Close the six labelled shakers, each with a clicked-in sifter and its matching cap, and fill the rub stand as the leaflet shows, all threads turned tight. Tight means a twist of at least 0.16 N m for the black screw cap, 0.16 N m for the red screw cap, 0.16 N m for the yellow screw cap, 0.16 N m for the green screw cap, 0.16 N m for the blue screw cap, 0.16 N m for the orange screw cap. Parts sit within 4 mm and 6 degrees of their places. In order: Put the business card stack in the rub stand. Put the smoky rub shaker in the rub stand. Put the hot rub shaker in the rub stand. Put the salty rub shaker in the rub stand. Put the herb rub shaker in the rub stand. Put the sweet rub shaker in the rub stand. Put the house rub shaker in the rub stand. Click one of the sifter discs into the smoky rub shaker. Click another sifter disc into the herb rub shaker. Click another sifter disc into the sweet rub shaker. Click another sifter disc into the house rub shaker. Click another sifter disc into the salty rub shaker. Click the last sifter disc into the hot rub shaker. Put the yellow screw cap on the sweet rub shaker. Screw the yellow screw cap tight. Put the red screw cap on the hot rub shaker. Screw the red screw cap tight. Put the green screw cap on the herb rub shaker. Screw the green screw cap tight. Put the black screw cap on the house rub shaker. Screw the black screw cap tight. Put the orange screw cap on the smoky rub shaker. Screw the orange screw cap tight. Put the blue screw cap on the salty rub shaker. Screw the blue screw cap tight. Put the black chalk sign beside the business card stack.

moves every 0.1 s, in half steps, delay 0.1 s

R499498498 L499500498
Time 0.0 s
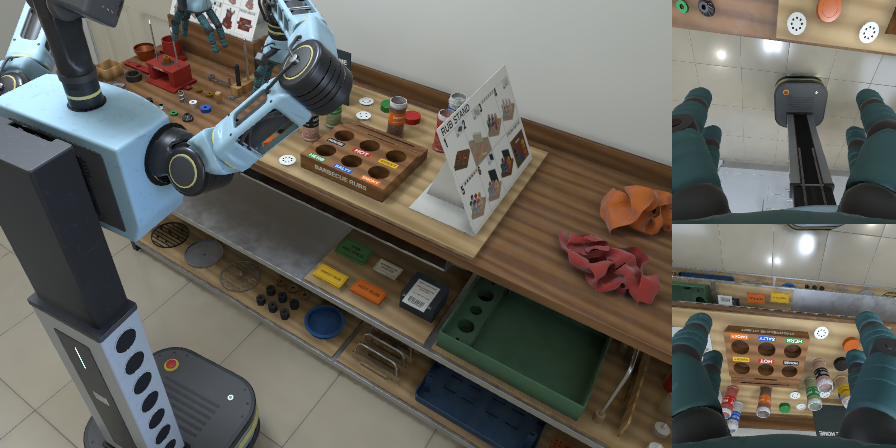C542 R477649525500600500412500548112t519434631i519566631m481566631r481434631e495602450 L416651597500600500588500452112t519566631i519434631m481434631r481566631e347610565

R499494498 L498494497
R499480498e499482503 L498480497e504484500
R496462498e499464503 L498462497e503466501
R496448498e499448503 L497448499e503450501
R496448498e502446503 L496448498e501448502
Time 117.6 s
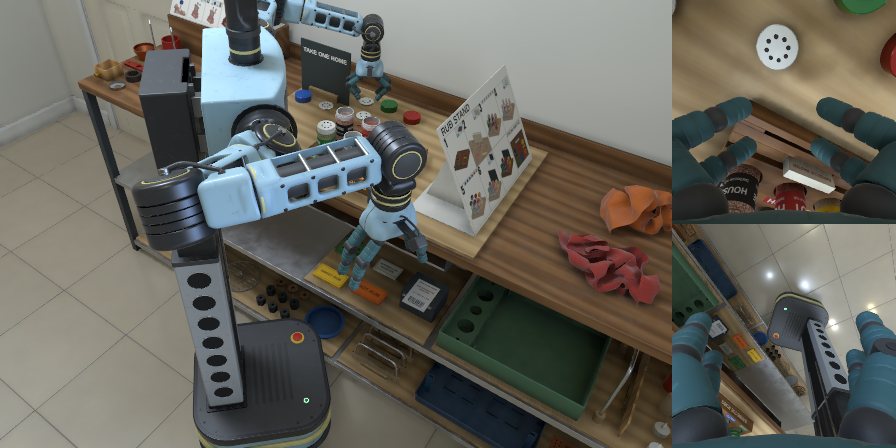C542 R524662408500600500411500454112t519434631i519566631m481566631r481434631e452615385 L531717638500600499600500498044t519530614i519470614m481470614r481530614e459642631

L491594546504474498500
L493576526
L495550512503492497500
L497526503501496499500
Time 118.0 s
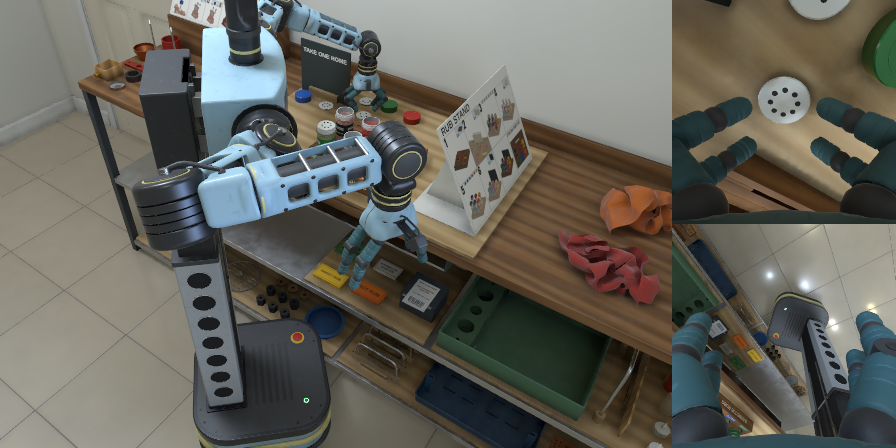C542 R525662408500600500411500454112t519434631i519566631m481566631r481434631e452615385 L530732646499600500599501511044t519530614i519470614m481470614r481530614e463645631

hold
L499502499
hold
hold
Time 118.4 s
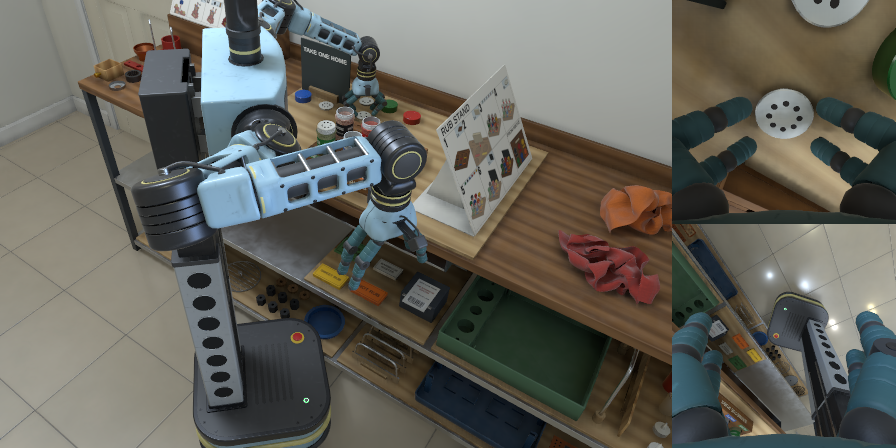C542 R525662408500600500411500454112t519434631i519566631m481566631r481434631e452615385 L530734646500600500599500513044t519530614i519470614m481470614r481530614e463645630

hold
hold
L496498499
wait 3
L500508500
L500518500
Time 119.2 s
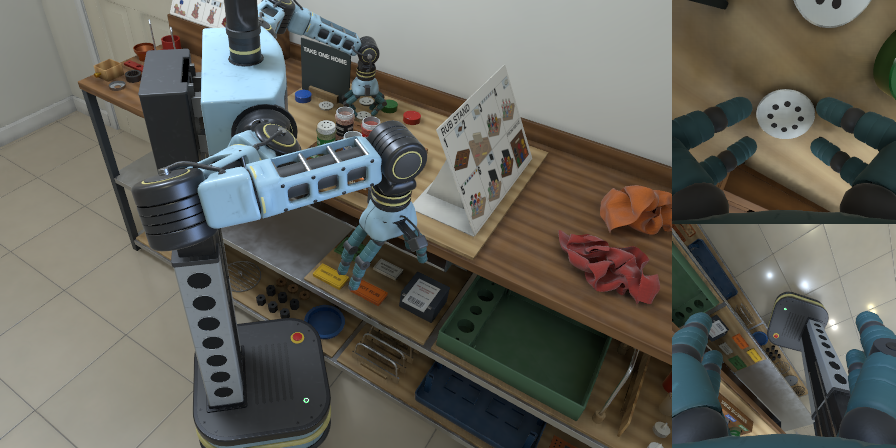C542 R524662408500600500411500454112t519434631i519566631m481566631r481434631e452615385 L530734646500600500599500513044t519530614i519470614m481470614r481530614e463645630

L500526500
L500526500
L499518499
hold
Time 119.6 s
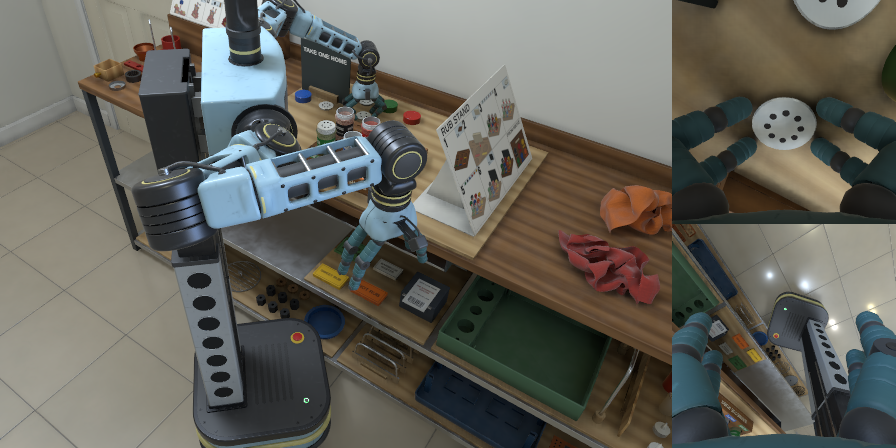C542 R524662408500600500411500454112t519434631i519566631m481566631r481434631e452615385 L530738646500600500599500513044t519530614i519470614m481470614r481530614e465647630

hold
Lt500496497i500504497m500504497r500496497
hold
Lm500503497
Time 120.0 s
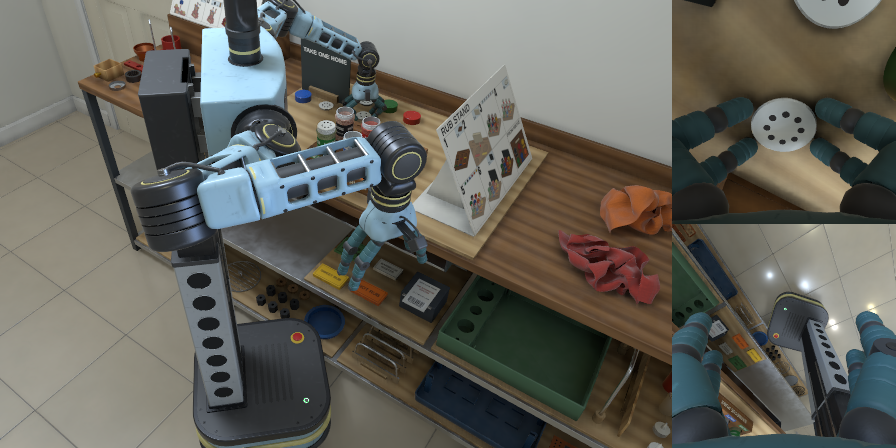C542 R524662408500600500411500454112t519434631i519566631m481566631r481434631e452615385 L530738646500600500599500512039t519527612i519472612m481472612r481528612e465647630

Lt500498497i500503497m500503497r500497497
Lt500498498i500503498m500503498r500497498
Lt500501500i500503498m500503498r500497498
Lt500499500i500502500m500502500r500498500
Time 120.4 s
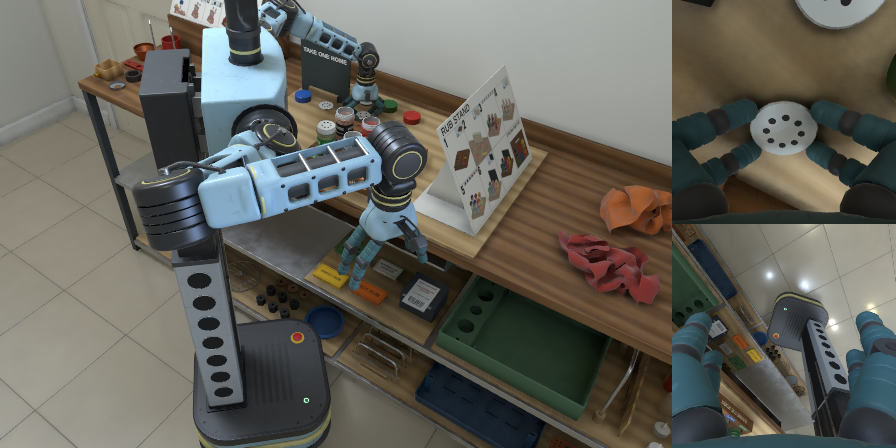C542 R524662408500600500411500454112t519434631i519566631m481566631r481434631e452615385 L530738646500600500599500513035t519526610i519474610m481475610r481525610e465647630

Lt500496499i500505498m500505498r500495498
Lt500493497i500508497m500508497r500491497
Li500509496m500509496r500491496
L499496499
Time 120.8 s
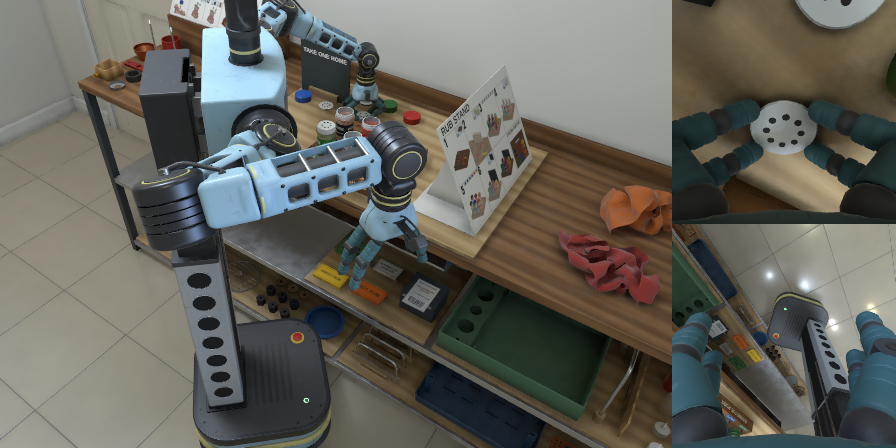C542 R524662408500600500411500454112t519434631i519566631m481566631r481434631e452615385 L530738646500600500599500513030t519523609i519477609m481477609r481523609e465647630

L499486499t500499500i500503499m500503499r500497499
L499470499t500501501i500500501m500499501r500500501
L500444497t500497499i500504499m500504499r500496499
L501420490t500496498i500505498m500505498r500495498
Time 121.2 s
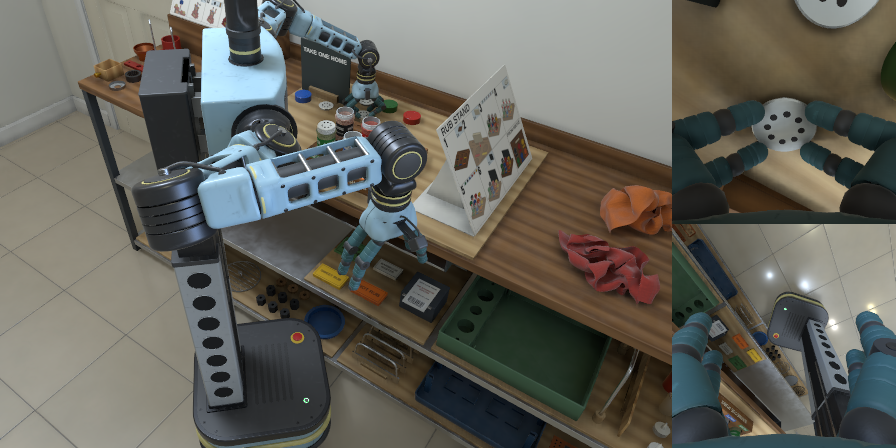C542 R525662408500600500411500454112t519434631i519566631m481566631r481434631e452615385 L530735646500600500599500513026t519522609i519479609m481480608r481521609e463646630

L504398477t500495498i500506497m500506497r500494497
L508384461t500495497i500507496m500507496r500493496
L516380440t500494497
L521384419i500508496m500508496r500492496
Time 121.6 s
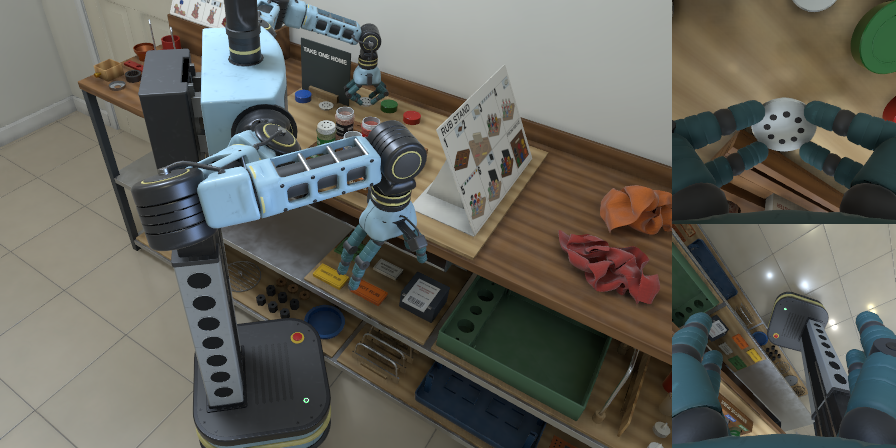C542 R524662408500600500411500454112t519434631i519566631m481566631r481434631e452615385 L532716640501600501599499513025t519521609i519479609m481480609r481520609e458642631

L526400395
L530416379
L535436365e541494499
L538452357e555494495
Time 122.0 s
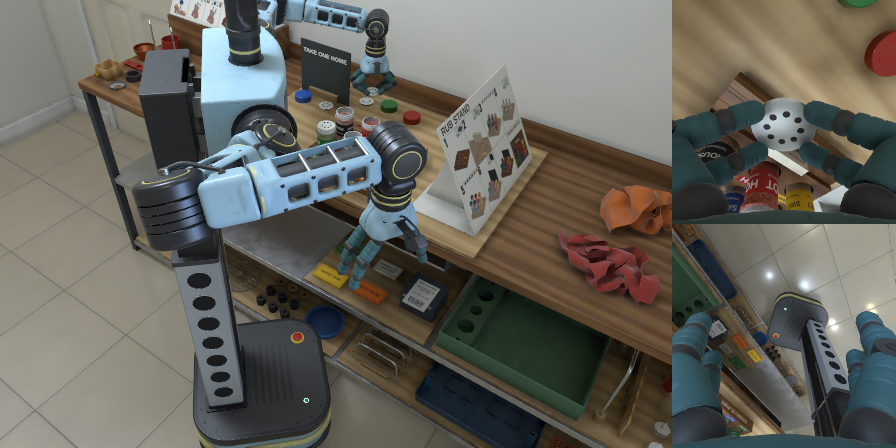C542 R524662408500600500411500454112t519434631i519566631m481566631r481434631e452615385 L536704624501600501599499513025t519521609i519479609m481480609r481520609e460640631

L538466352
L537476351
L538482349
L538486349
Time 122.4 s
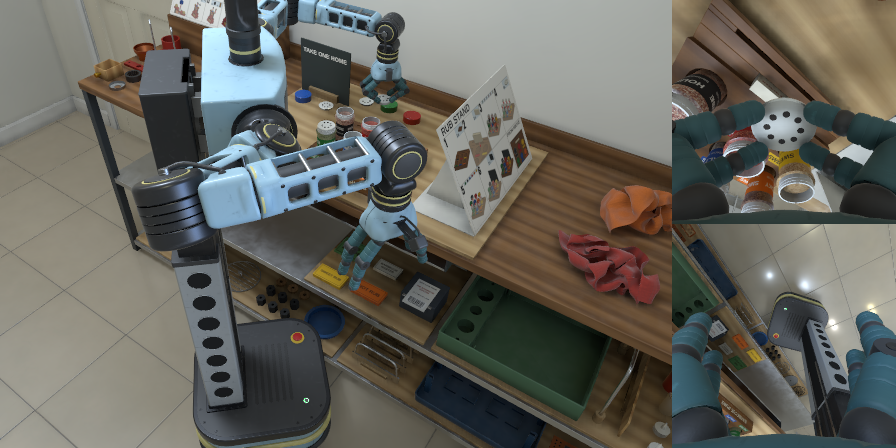C542 R525662408500600500411500454112t519434631i519566631m481566631r481434631e452615385 L543699601500600501599500513025t519521609i519479609m481480609r481520609e472640629

L537492353
L534498362
L526512392
L518524425
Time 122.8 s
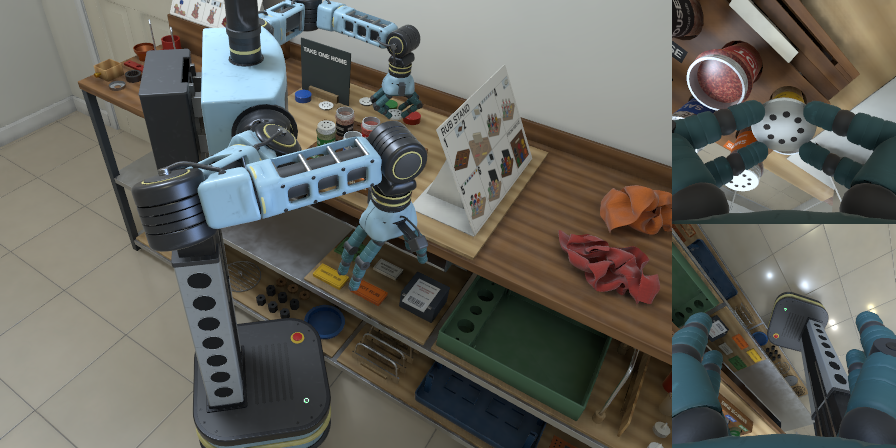C542 R525662408500600500411500454112t519434631i519566631m481566631r481434631e452615385 L549699579500600501599500513025t519521609i519479609m481480609r481520609e487642624

L509524460
hold
hold
hold
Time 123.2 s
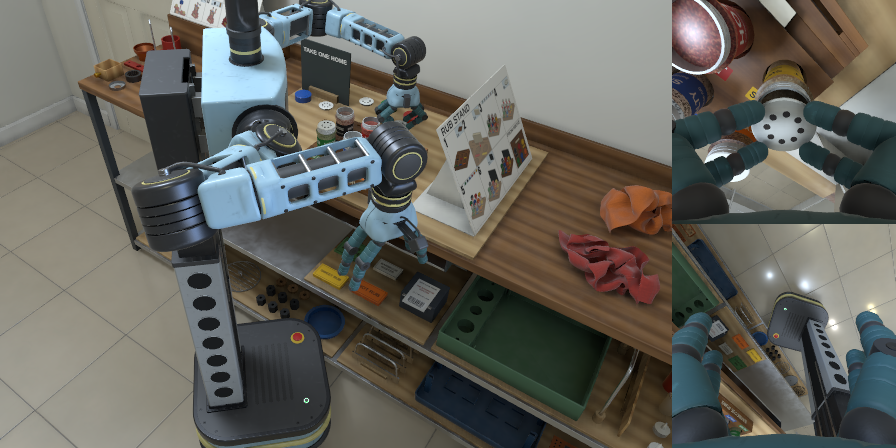C542 R524662408500600500411500454112t519434631i519566631m481566631r481434631e451615385 L550702574500600500599500513025t519521609i519479609m481480609r481520609e490643621

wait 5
L497500503
hold
hold
hold
L497508500
L497516500
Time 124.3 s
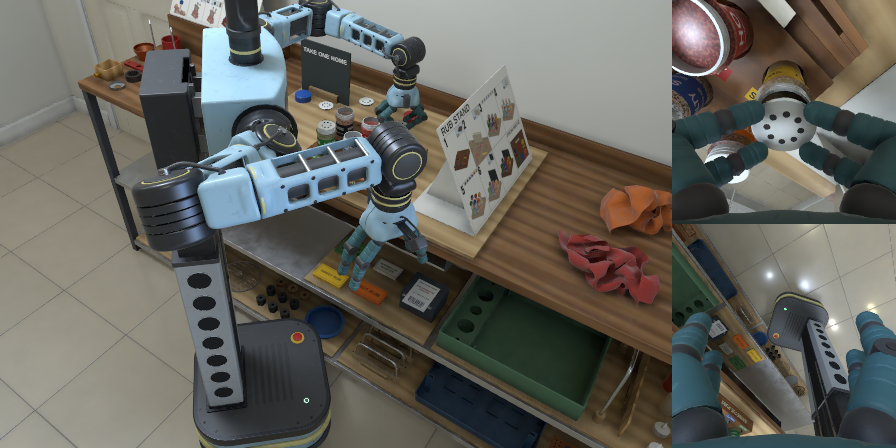C542 R524662408500600500411500454112t519434631i519566631m481566631r481434631e451615385 L550702574500600500599500513025t519521609i519479609m481480609r481520609e490644622

L497524500
L499524499
hold
hold
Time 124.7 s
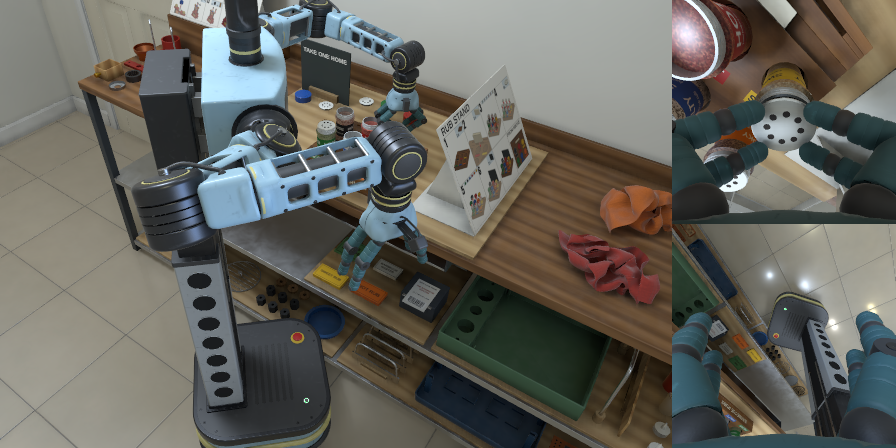C542 R524662408500600500411500454112t519434631i519566631m481566631r481434631e451615385 L550706574500600500599500513025t519521609i519479609m481480609r481520609e490645621

L497502500t500497498i500506497m500505497r500495497
Lt500501500i500500499m500500499r500501500
Lt500504501i500496501m500495501r500505501
Lt500505501i500495501m500494501r500506501
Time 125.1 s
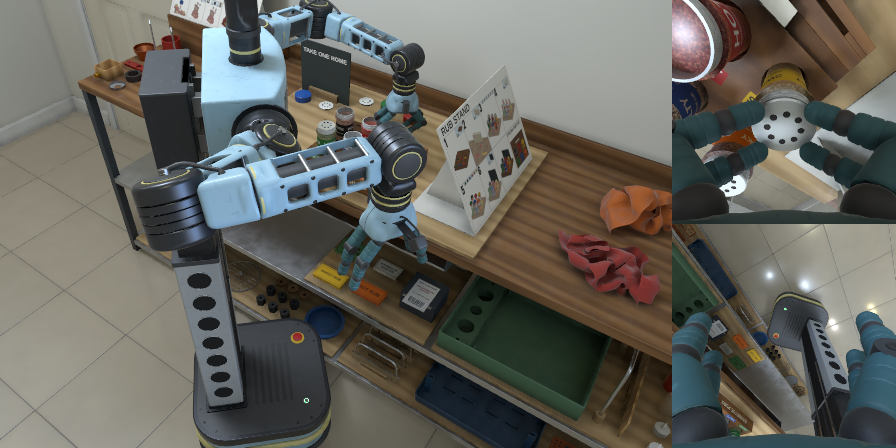C542 R524662408500600500411500454112t519434631i519566631m481566631r481434631e451615385 L550706574500600500599500513026t519521609i519479608m481479608r481521608e490645621

Lt500505501i500494501
Lt500504501i500496501r500504501
Li500499500m500499500r500501500
Lt500503501
L499494501t500503502
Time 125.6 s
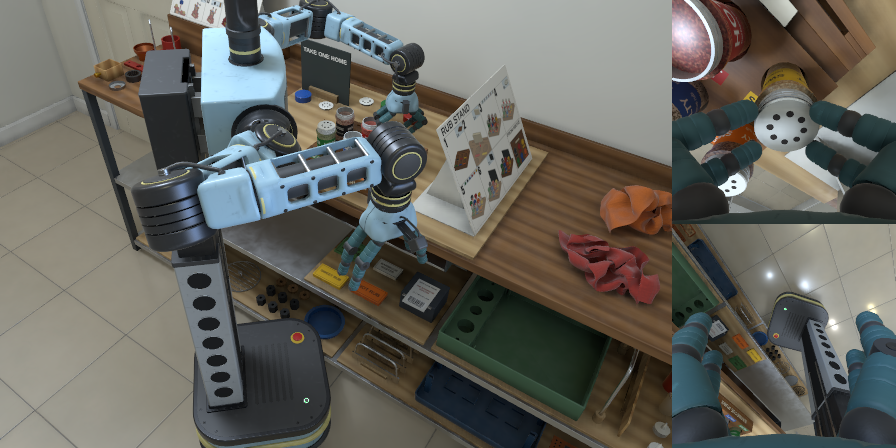C542 R524662408500600500411500454112t519434631i519566631m481566631r481434631e452615385 L550706574500600500599500513034t519525609i519475609m481475609r481525609e490645621

L497486500t500496501i500505500m500505500r500495500
L497486500
Lt500491499
Li500505500m500505500r500495500
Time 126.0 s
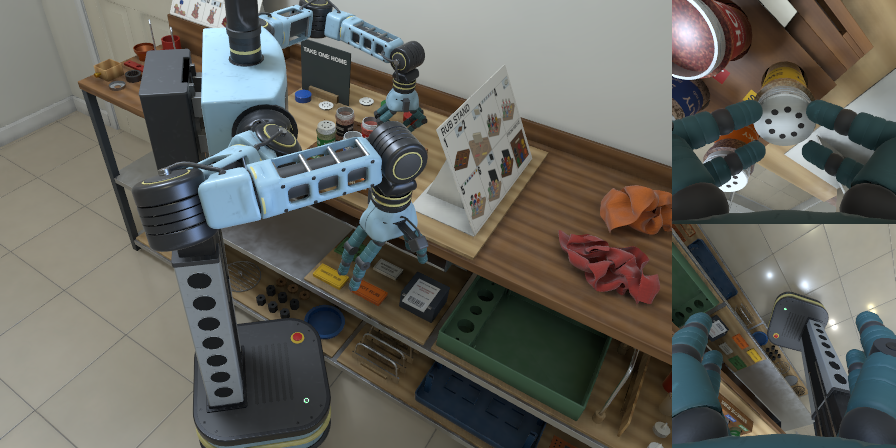C542 R525662408500600500411500454112t519434631i519566631m481566631r481434631e451615385 L550704574500600500599500513026t519521610i519479609m481479609r481521609e490644621

Lt500499499i500501499m500501499r500499499
L499498501t500498498i500505498m500505498r500495498
Lt500499500i500503500m500503500r500497500
Lt500497499i500503499m500503499r500497499
Lt500496498i500505497m500505497r500495497
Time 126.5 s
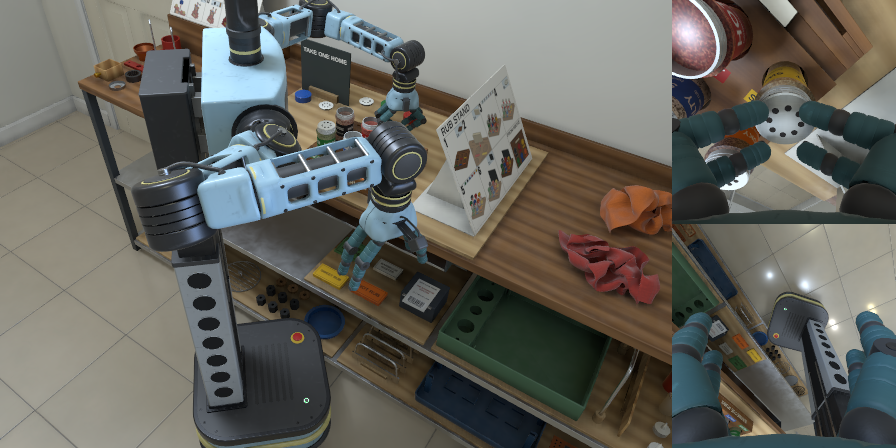C542 R525662408500600500411500454112t519434631i519566631m481566631r481434631e451615385 L550704574500600500599500513017t519517609i519483609m481484608r481516608e490644621

Lt500500501i500500501m500500501r500500501
L497500500t500501501i500500501
L497506500
L497514500m500499501r500501501
L497520500
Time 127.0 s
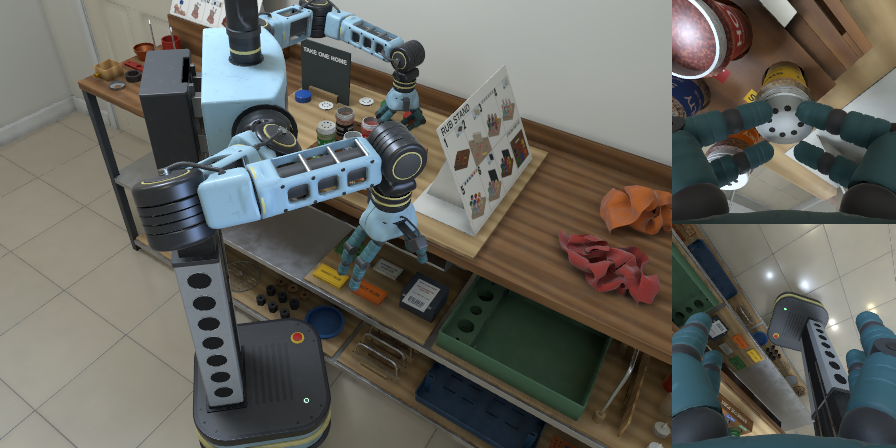C542 R524662408500600500411500454112t519434631i519566631m481566631r481434631e451615385 L550705574500600500599500513016t519516609i519484609m481484609r481516609e490645621

L499522501
L499524501
L499528501t500500501i500499501
hold
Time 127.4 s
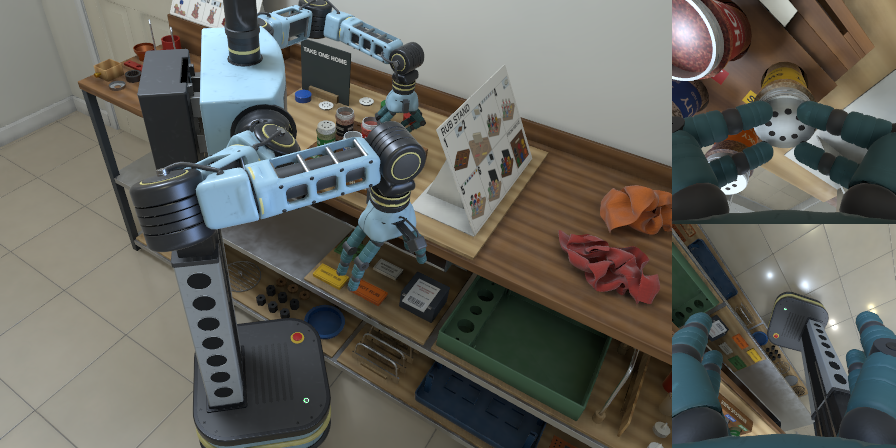C542 R524662407500600500411500454112t519434631i519566631m481566631r481434631e452614385 L550706574501600500599499513015t519516608i519485608m481484608r481516608e490645621

hold
L499518501i500499503m500499503
L497512503t500501503r500501503
L497510503i500498503
Li500498503m500499503r500501503e499496501
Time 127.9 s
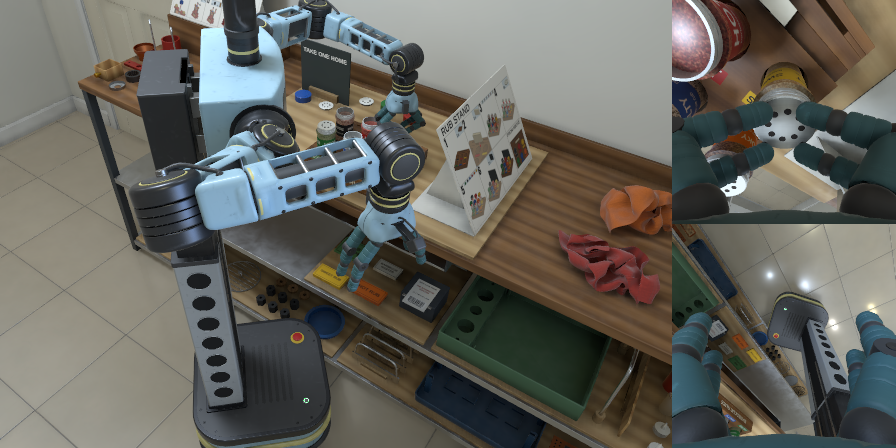C542 R524662407500600500411500454112t519434631i519566631m481566631r481434631e452615385 L550706574501600500599499513015t519515608i519485608m481485608r481515608e490645621

Lt500501503i500498503m500499503r500501503
Li500498503m500499503
Lr500502503
Lt500502502m500498503
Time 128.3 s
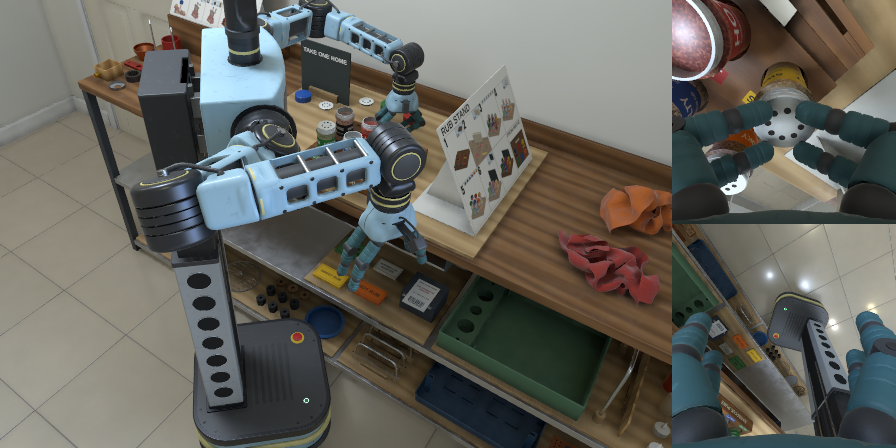C542 R524662407500600500411500454112t519434631i519566631m481566631r481434631e452614385 L550706574501600500599499513014t519515609i519485609m481485609r481515609e490644621

L497510503t500508502i500492503m500492503r500508502
L498492506t500519507i500480507m500481507r500520507
L495468514499496501500t500522507i500476507m500477507r500523507
L493452544500484500500t500521506i500477506m500477507r500522506
L486444579500472500500t500510502i500493501m500495501
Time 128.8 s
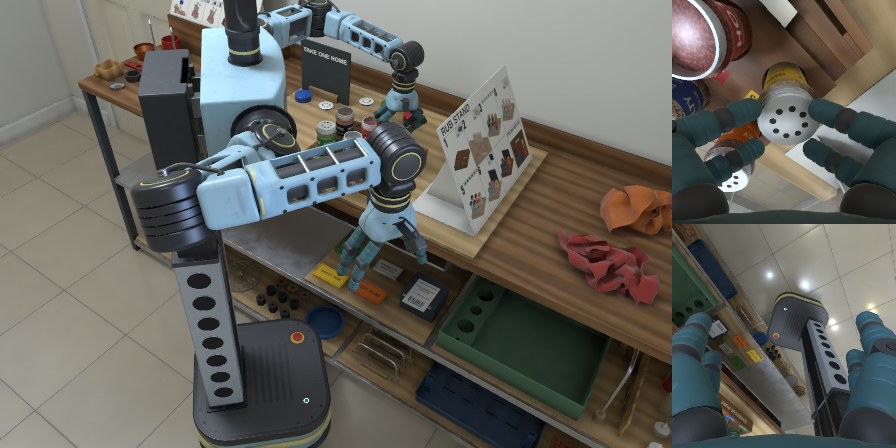C542 R524662407500600500411500454112t519434631i519566631m481566631r481434631e452615385 L550703575500600500599500514048t519532615i519468615m481469615r481531615e489643622

L478442609500462500500t500500499i500501499m500502499r500501500
L473446626500458500500t500497498i500503498r500497498
L474450635500456500500m500502498
L474456640500456500500t500498499
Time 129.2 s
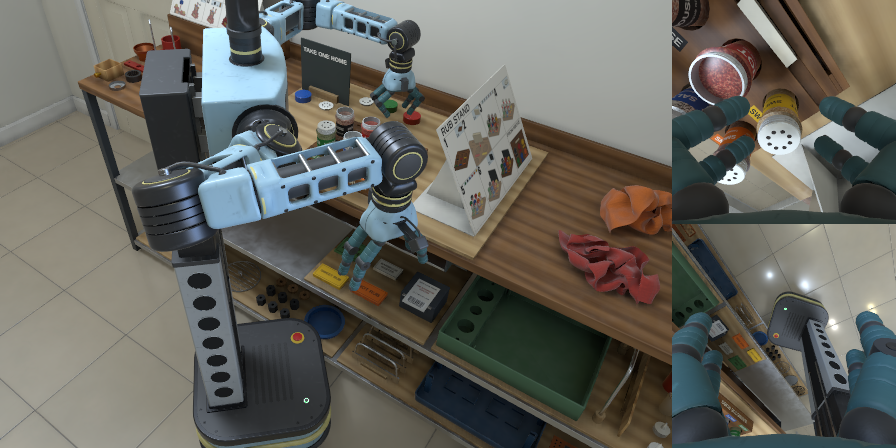C542 R524662408500600500411500454112t519434631i519566631m481566631r481434631e451615385 L547695591501600500595499533047t519532615i519469615m481469615r481532616e478640628

L476458639500456500500t500499499m500501499
L474458640501456501500r500499499
L474458640501456501500
L473460642501458501500
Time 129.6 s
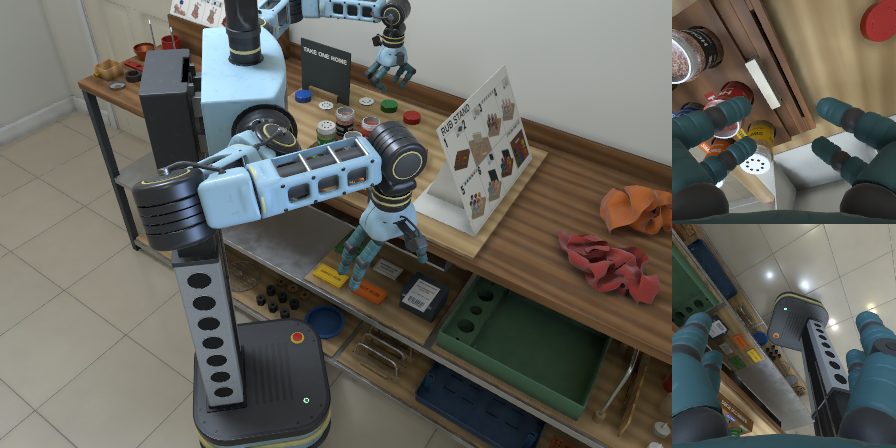C542 R525662408500600500411500454112t519434631i519566631m481566631r481434631e452614385 L543687616500600499582500557045t519530614i519469615m481470614r481530614e468638630

L473466642501458501500
L473472642501456501500
L473480642501456501500
L473490645503456500500
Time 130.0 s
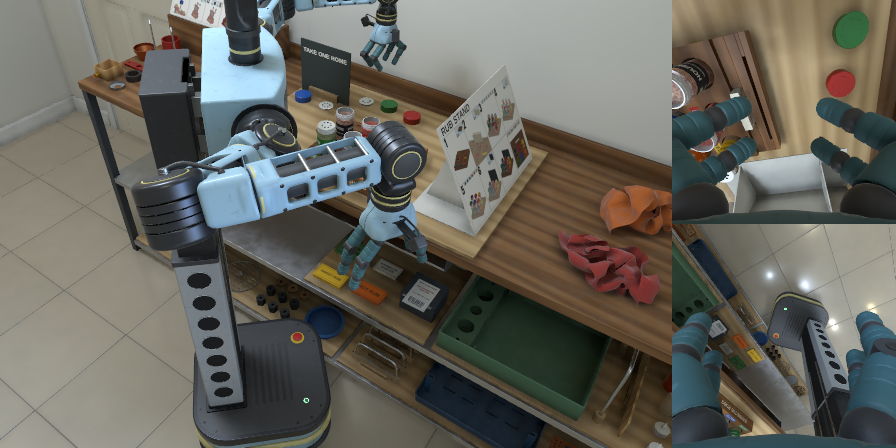C542 R524662408500600500411500454112t519434631i519566631m481566631r481434631e452614385 L540683635500600499569501572045t519530614i519469615m481470614r481530614e464637631

L473510642503456500500
L474532635503458500500
L477560619503460500500
L482586599503466500500e521510497
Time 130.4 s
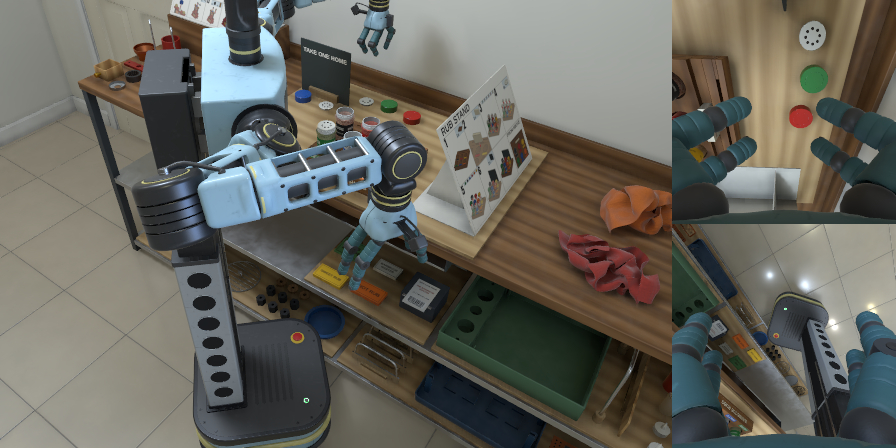C542 R524662408500600500411500454112t519434631i519566631m481566631r481434631e452615385 L536684657500600498550501586045t519530614i519469615m481470614r481530614e465638631

L487610572503476500500
L491628546
L494640524
L496646510
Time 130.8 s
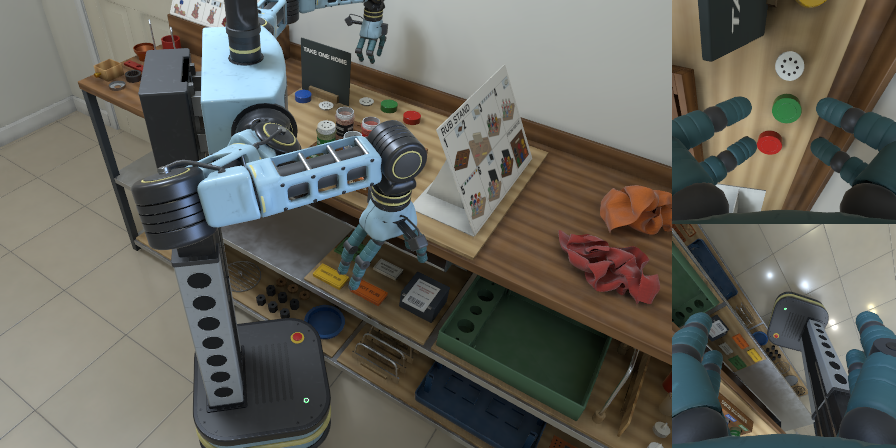C542 R524662408500600500411500454112t519434631i519566631m481566631r481434631e452614385 L534704669499600498539502592045t519530614i519469615m481470614r481530614e470641630

L497644503
L499640499
L497622497
L498598496
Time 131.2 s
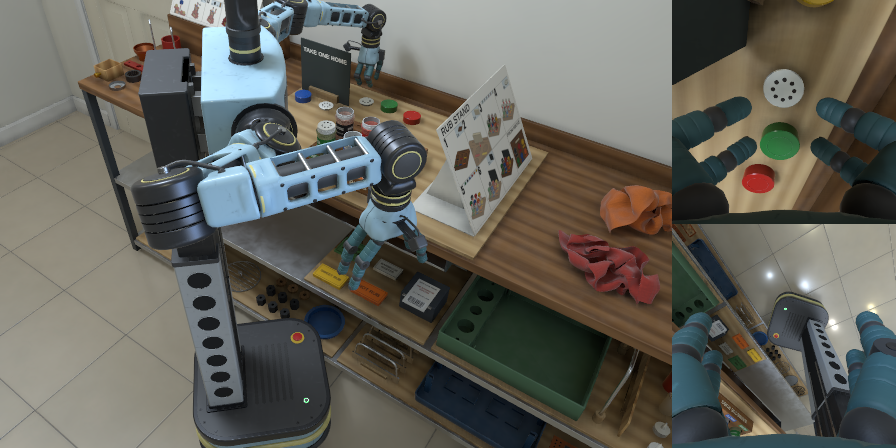C542 R524662408500600500411500454112t519434631i519566631m481566631r481434631e451614385 L534726670500600499538501592045t519530614i519469615m481470614r481530614e475648628

L498564496
hold
hold
hold
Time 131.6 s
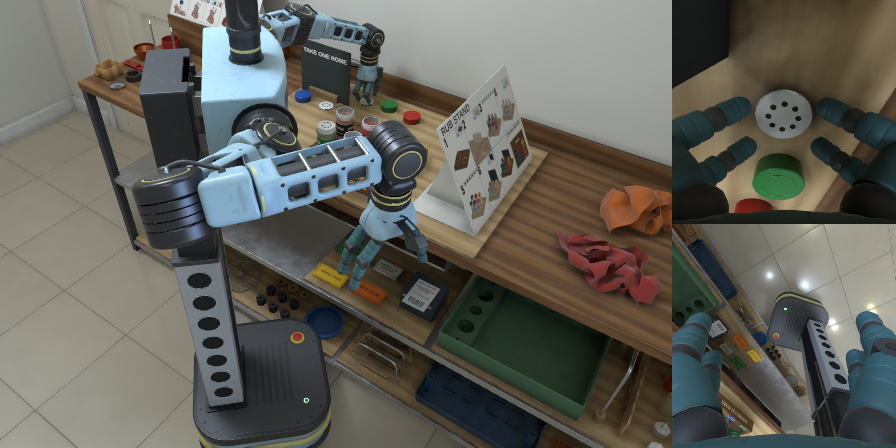C542 R524662408500600500411500454112t519434631i519566631m481566631r481434631e451614385 L534734670500600499538501592045t519530614i519469615m481470614r481530614e477652626

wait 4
L500498497
hold
L500498497
hold
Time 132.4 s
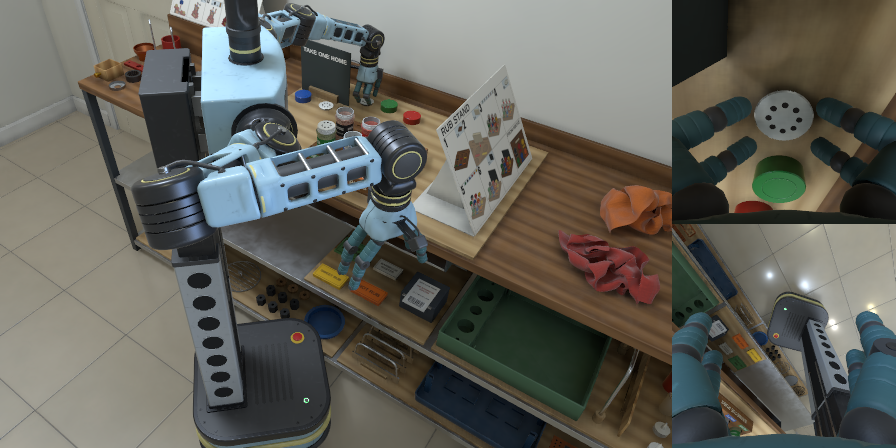C542 R524662408500600500411500454112t519434631i519566631m481566631r481434631e451614385 L534734669500600500539500592045t519530614i519469615m481470614r481530614e477652626

hold
L499508499
L499516499503500500500
L497522500
L497524500
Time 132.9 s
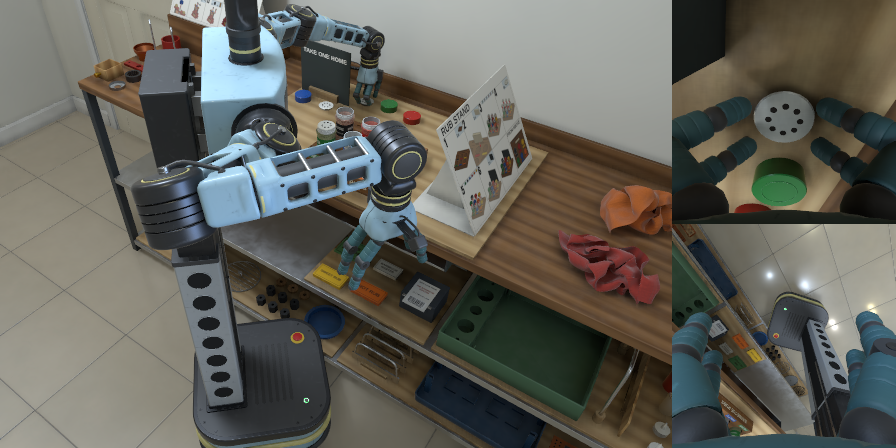C542 R524662408500600500411500454112t519434631i519566631m481566631r481434631e451614385 L534736669500600500539500592045t519530614i519469615m481470614r481530614e478653626

L497516500
hold
hold
Lt500496497i500504497m500504497r500496497
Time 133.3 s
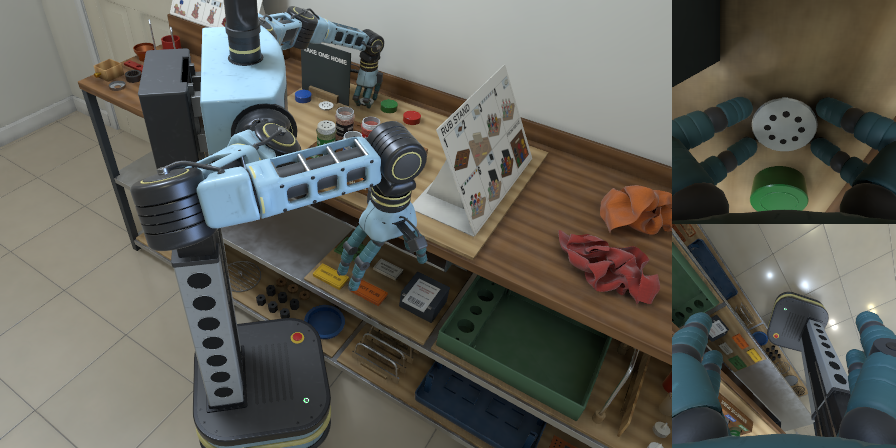C542 R524662408500600500411500454112t519434631i519566631m481566631r481434631e452614385 L534738669500600501539499592044t519530614i519470614m481470614r481530614e479654625

hold
Lt500497497
Lt500498497i500503497m500503497r500497497
Lt500497498i500503498m500503498
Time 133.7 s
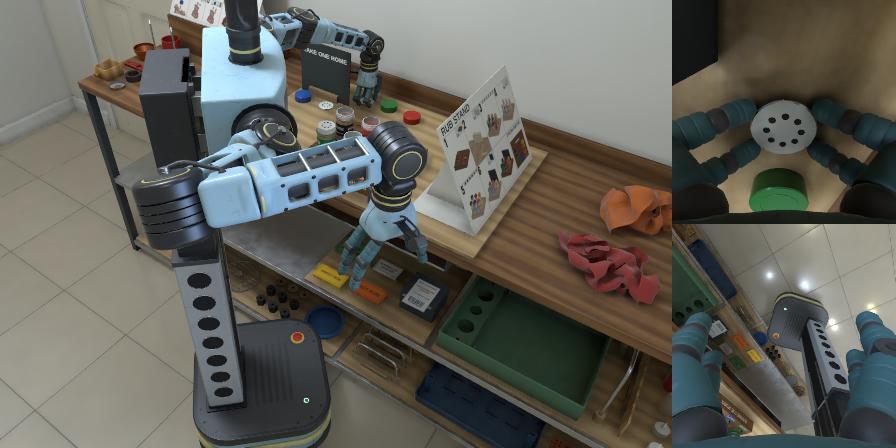C542 R525662408500600500411500454112t519434631i519566631m481566631r481434631e452614385 L534738670500600501539499592037t519526611i519474611m481474611r481526611e479654625

Lt500499500i500503498r500497498
Lt500499500i500502500r500498500
Lt500497498i500505498m500505498r500495498
Lt500494497i500508497m500508497r500492497
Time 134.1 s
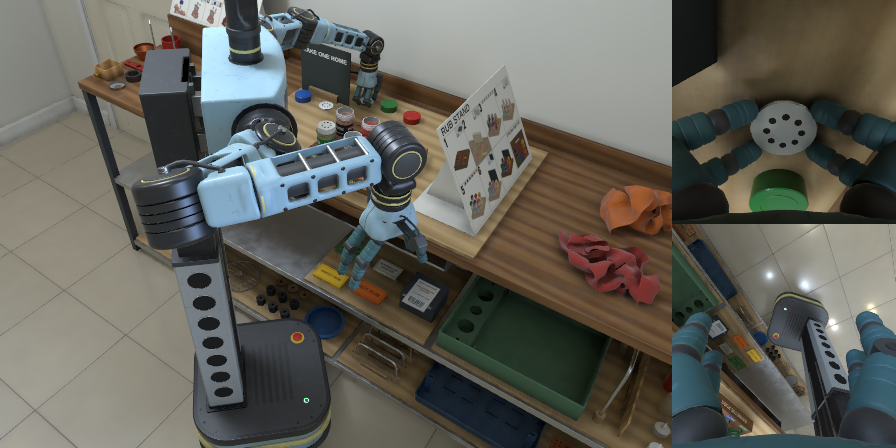C542 R524662408500600500411500454112t519434631i519566631m481566631r481434631e451614385 L534738670500600501539499592034t519525610i519475610m481475610r481525610e479654625

Lt500494497i500509496m500509496r500491496
L499496499
L499486499t500499500i500503499m500502499r500497499
L499474499t500498500i500503499m500502499r500497499
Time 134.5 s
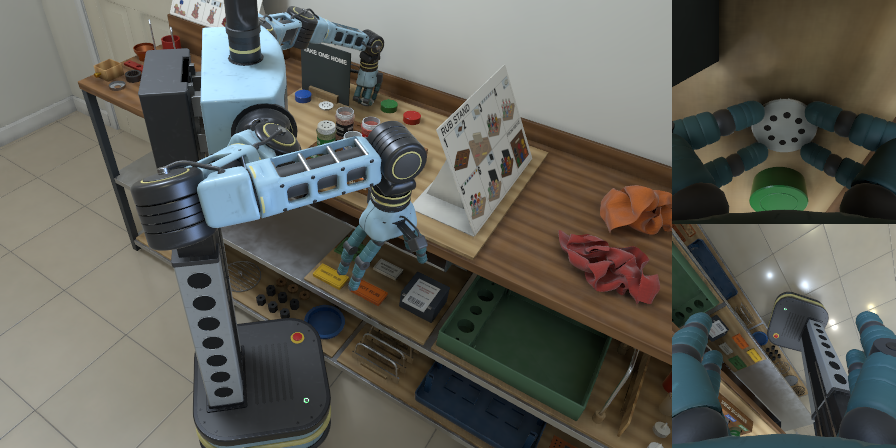C542 R524662408500600500411500454112t519434631i519566631m481566631r481434631e452614385 L534737669500600501539499592026t519522608i519479608m481480608r481521608e478654625

L499450499t500497499i500504499m500503499r500496499
L497430500t500496498i500505498m500504498r500495498
L497408497t500495498m500505498
L497390497i500506497m500506497r500494497
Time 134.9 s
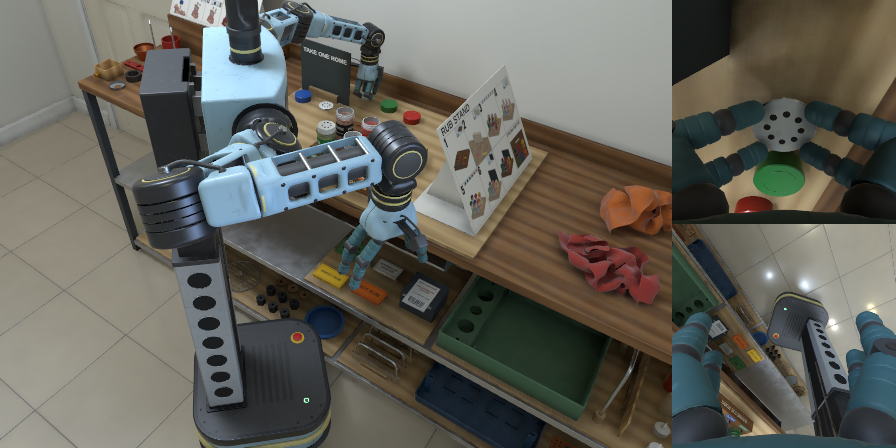C542 R524662408500600500411500454112t519434631i519566631m481566631r481434631e451614385 L534729669500600501539499592026t519521608i519479608m481480608r481520608e474649628

L497374497t500495498i500507497m500507497r500493497
L497366495t500494497i500508496m500508496r500493496
L493370478
L485380457
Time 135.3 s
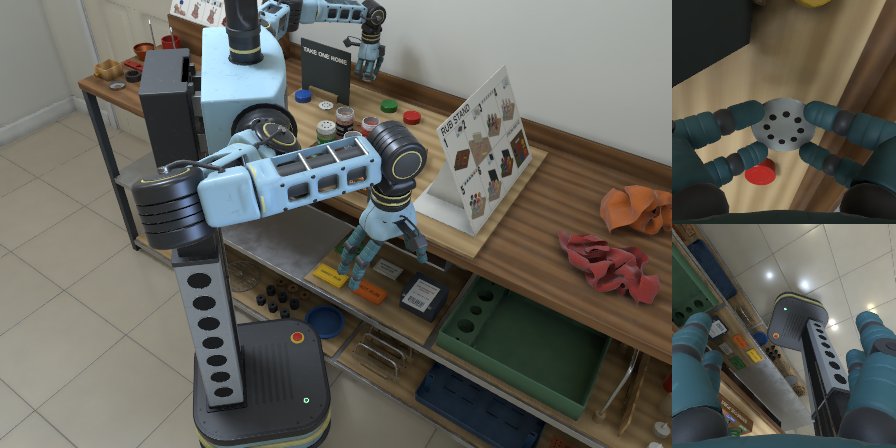C542 R524662408500600500411500454112t519434631i519566631m481566631r481434631e452614385 L534709669500600501539499592025t519521609i519479609m481480608r481520608e468642630

L476406425
L467430399
L462458378
L458478366
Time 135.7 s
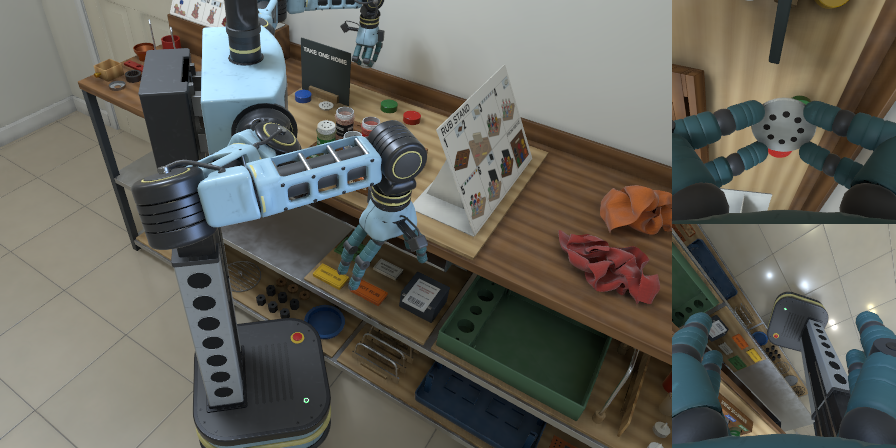C542 R524662408500600500411500454112t519434631i519566631m481566631r481434631e452614385 L530696655501600502539498592025t519521609i519479609m481480608r481520608e456638631

L456492362
L456500359
L456502359e454496497
L455504358e463500497
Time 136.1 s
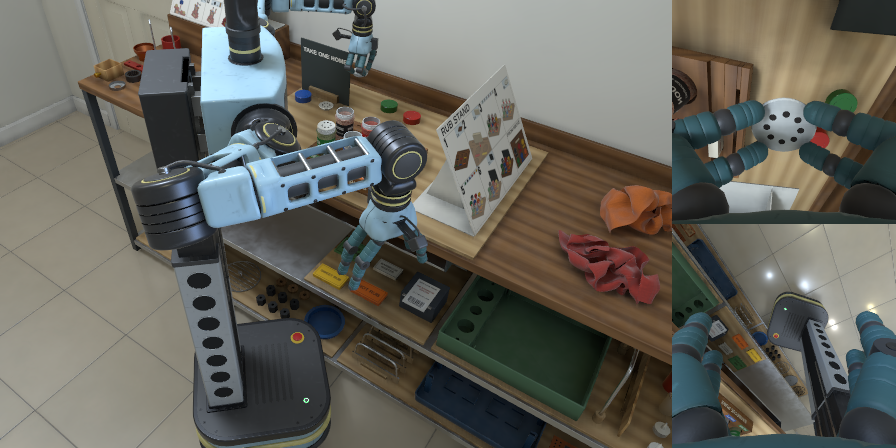C542 R524662408500600500411500454112t519434631i519566631m481566631r481434631e452614385 L524695634501600503538497592025t519521609i519479609m481480608r481520608e447636631

L455506358e473502497
L455508361e483500498
L459512365e493500499
L460520376e501502501
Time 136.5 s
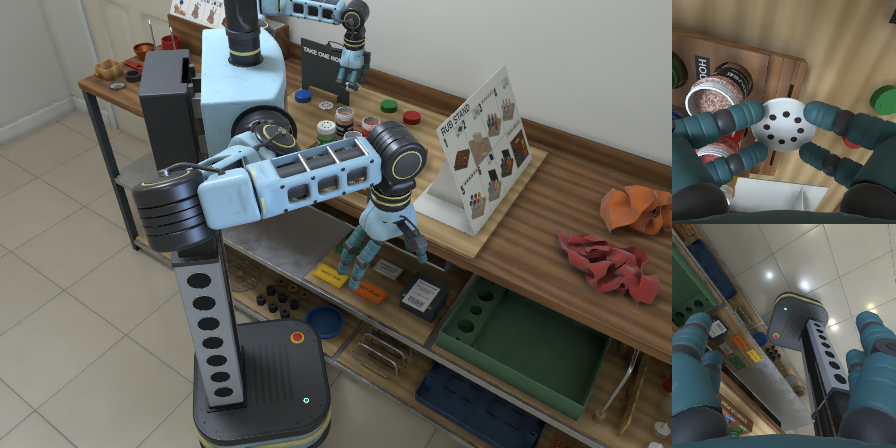C542 R524662408500600500411500454112t519434631i519566631m481566631r481434631e452615385 L517696613501600502538498592025t519521609i519479609m481480608r481520608e443636630

L470530404
L479538436
L488530465
hold
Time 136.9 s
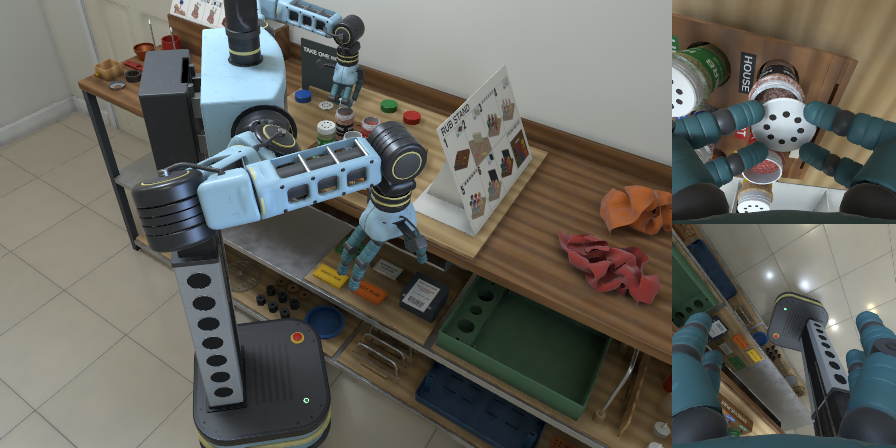C542 R524662408500600500411500454112t519434631i519566631m481566631r481434631e452615385 L513702600500600501539499592025t519521609i519479609m481480608r481520608e444637630

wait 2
L499500499
hold
L500502500
L500510500
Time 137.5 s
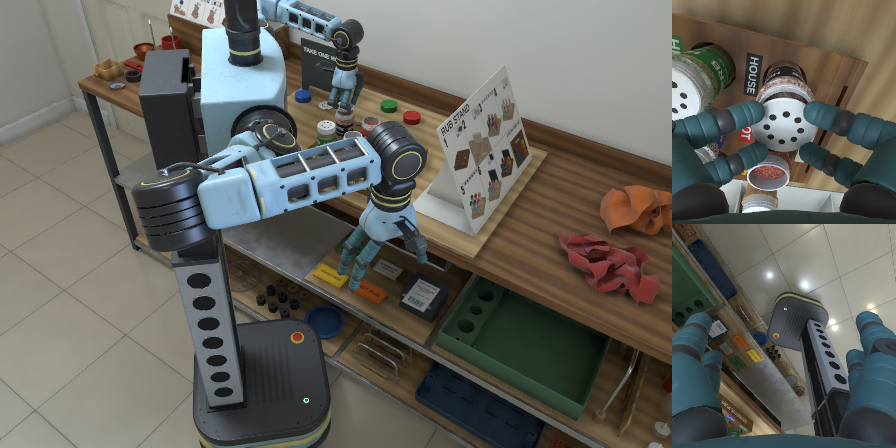C542 R524662408500600500411500454112t519434631i519566631m481566631r481434631e452615385 L513702600500600501539499592025t519521609i519479609m481480608r481520608e444637631

L501518501
L501524501
L501524501
hold
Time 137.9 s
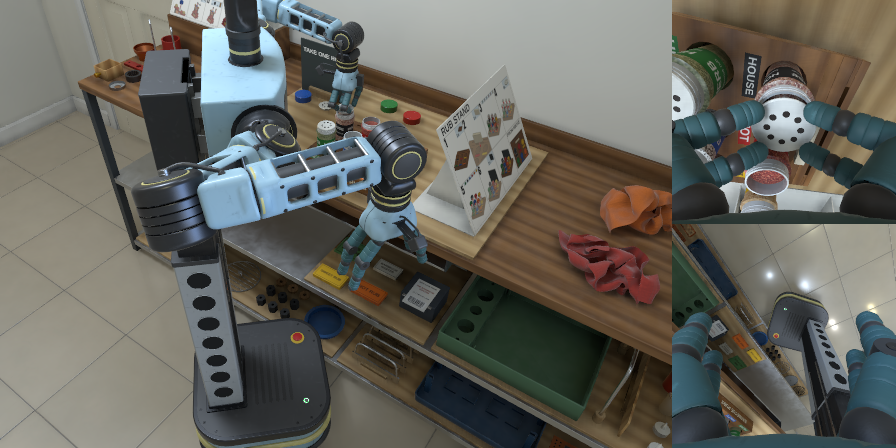C542 R524662408500600500411500454112t519434631i519566631m481566631r481434631e452615385 L514705600500600501539499592025t519521609i519479609m481480608r481520608e445637631

L497508500r500493496
Lt500497498i500506497m500505497r500495497
Lt500501500i500500499m500499500r500501500
Lt500504501i500496501m500495501r500505501
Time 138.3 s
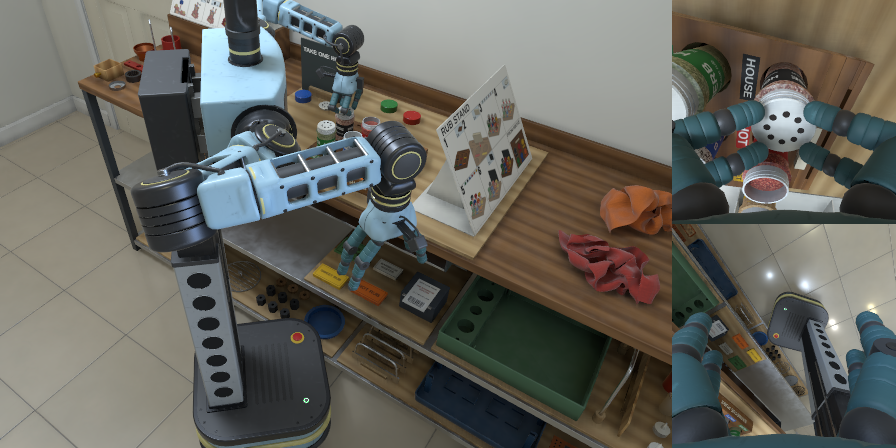C542 R524662408500600500411500454112t519434631i519566631m481566631r481434631e452615385 L513706600500600501539499592025t519521608i519479608m481480608r481520608e445637631

Lt500505502i500495502m500494502r500506502
Lt500505502i500494502m500494502r500506502
Lt500505502r500505502
Li500499500m500499500
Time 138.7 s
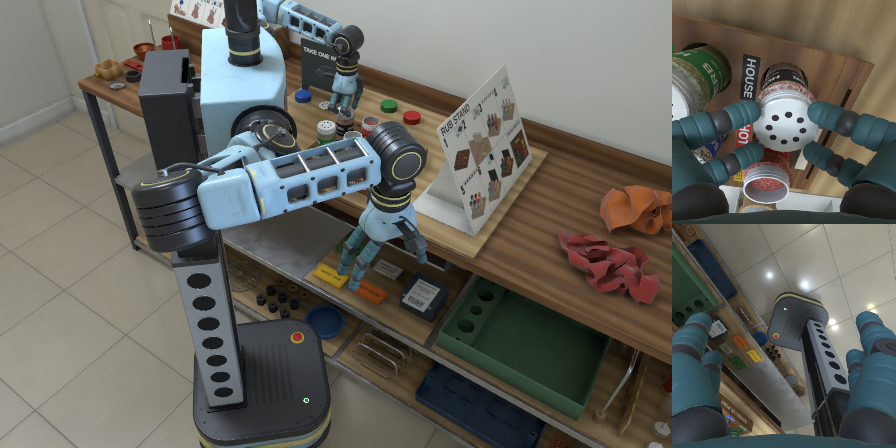C542 R524662408500600500411500454112t519434631i519566631m481566631r481434631e452615385 L513706600500600501539499592034t519525609i519474610m481475610r481525609e445637631

Lr500504502
L501496501
L501488501t500497500i500505499m500504499r500497500
Lt500496500i500509500r500496500
